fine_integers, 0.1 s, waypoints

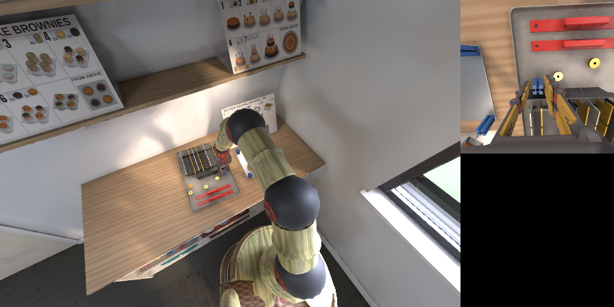R 586 176 873, 0 -1 -100, -29 96 -1, 33. Base. Camera 53 188 1865, 56 -6 -83, -9 -100 0
58556,17552,87330,4660,-31027,115,3327,0,0,0

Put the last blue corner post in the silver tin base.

58628,17576,87418,4673,-31060,43,1129,2,-22,-3
